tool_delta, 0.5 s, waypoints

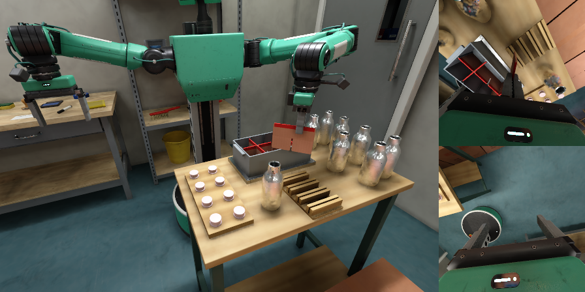R -469 209 584, 0 100 0, -96 0 -28, 110. L 240 273 593, 0 100 -1, -44 -1 -90, 2. Base. Camera 466, -2 48 88, 100 4 0

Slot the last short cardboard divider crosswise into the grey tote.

R500501501500500500500 L440457499501500573498 B500500500
